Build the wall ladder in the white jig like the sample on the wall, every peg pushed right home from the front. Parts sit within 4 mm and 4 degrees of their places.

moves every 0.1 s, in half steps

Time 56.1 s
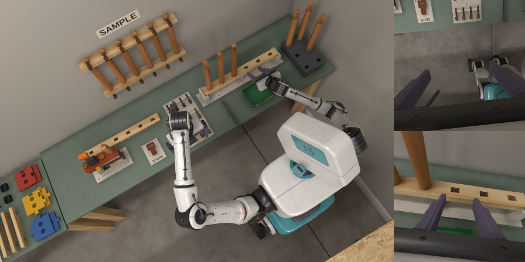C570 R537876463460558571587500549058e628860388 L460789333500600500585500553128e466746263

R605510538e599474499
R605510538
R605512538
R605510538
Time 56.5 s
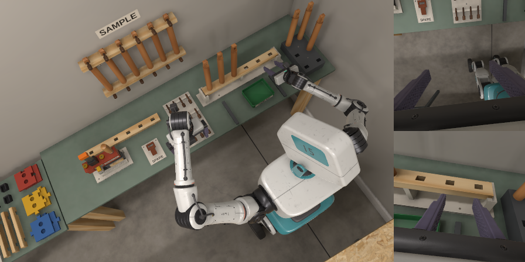C570 R560878471460558571587500549058e649854387 L460789333500600500585500553128e466746263

R603510537
R603510537
R605512538
R605512538
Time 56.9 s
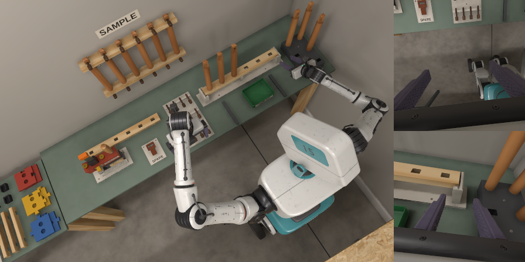C570 R583880479459558571587500549058e666844383 L460789333500600500585500553128e466746263

R603510537
R603510537
R602512539
R600512537
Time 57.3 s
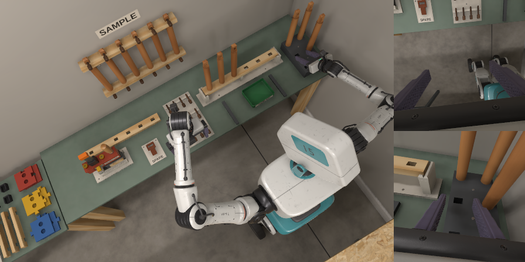C570 R605883488459557571587500549058e676830381 L460789333500600500585500553128e466746263

R597510535
R581506529
R555504522
R531504514
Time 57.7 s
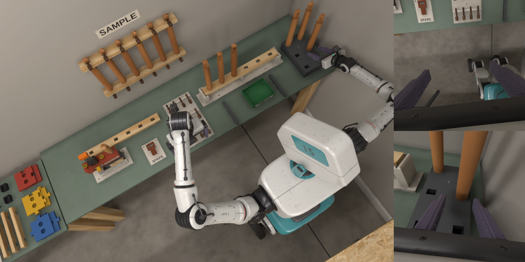C570 R620884493460557571587500549058e679820382 L460789333500600500585500553128e466746263

R512502505
hold
hold
hold
hold
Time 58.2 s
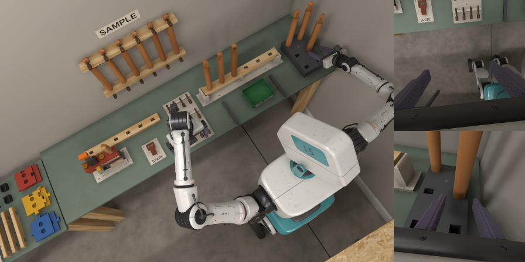C570 R621884493460558571587500549058e679820382 L460789333500600500585500553128e466746263

R498502499
R497502497
R498502499
hold
hold
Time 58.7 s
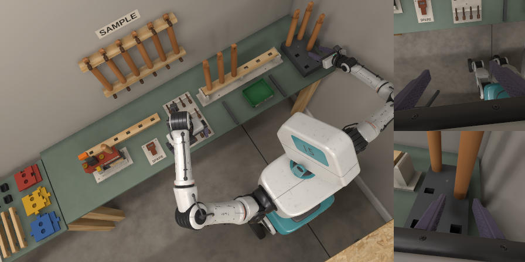C570 R621885493460558571587500549058e679820382 L460789333500600500585500553128e466746263

hold
R492500512
R486500525
R481500537
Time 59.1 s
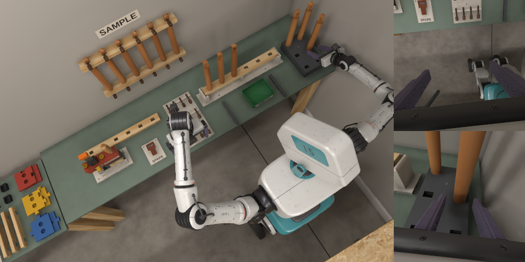C570 R619885497460558571587500549058e677824383 L460789333500600500585500553128e466746263

R479500543
R477500538
R483498528
R492498515
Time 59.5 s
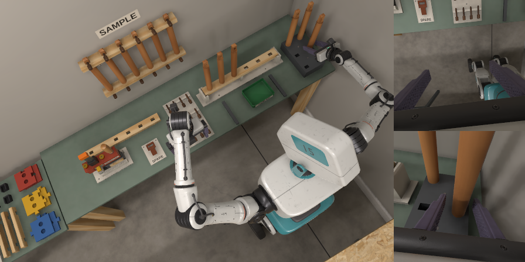C570 R615884504460558571587500549058e670832387 L460789333500600500585500553128e466746263

hold
hold
R500500500502500501460
R500500500500500500460
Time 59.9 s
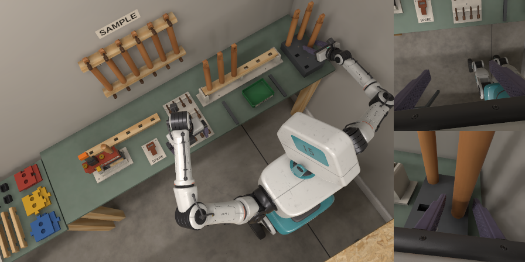C570 R615884504459557571587500549058e669832387 L460789333500600500585500553128e466746263

R502500501500500500460
R500500500500500500460
R500500500500500500469
hold
R500498500
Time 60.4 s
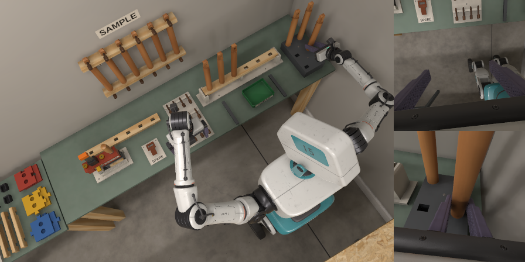C570 R615884504460557571587500549031e669832387 L460789333500600500585500553128e466746263

R500488500
R500470500
R500442500
R497424500
